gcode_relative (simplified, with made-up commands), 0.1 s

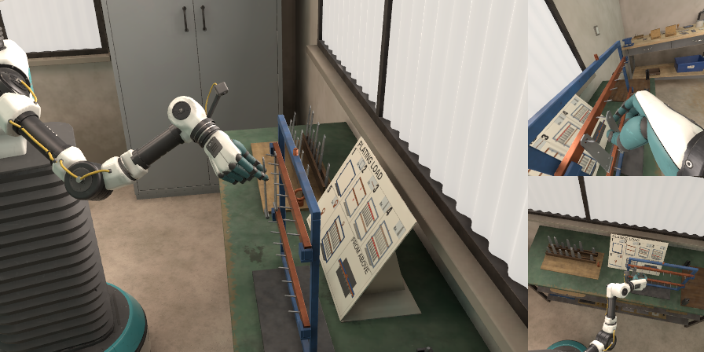R 560 -660 1098, 75 -21 -63, -26 -96 1, 8, tips 15 30 124, 15 63 126, 7 44 67, -10 42 59, -22 41 54. Base. Camera 210 -1646 1681, 29 82 -49, 93 -35 -3

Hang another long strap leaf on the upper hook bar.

G91 G1 X2.6 Y-0.3 Z-0.8 A0.0 B0.0 C0.2 S0.0
